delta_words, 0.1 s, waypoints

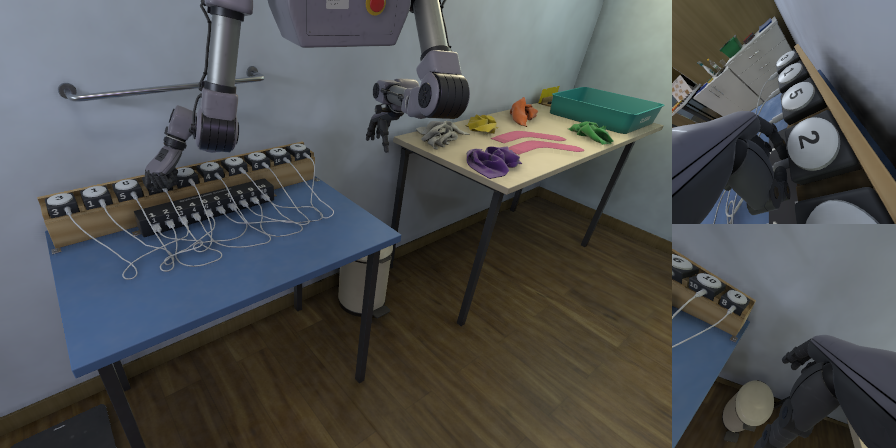R 164 490 1300, 0 100 0, -38 0 92, 96, tips 15 -12 123, 26 105 124, 5 106 125, -16 106 122, -40 102 103. L -503 591 1093, 6 100 3, 62 -6 78, 0, tips 11 -38 108, 22 -59 110, 5 -45 62, -12 -43 56, -28 -40 51. Base. Camera 695, 2 54 84, 100 -4 0

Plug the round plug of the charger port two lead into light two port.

R right 1 L right 10 up 10 near 20 ccw 1 open 6t501505501i500497500m500501502r500500501l500500500 B500501500
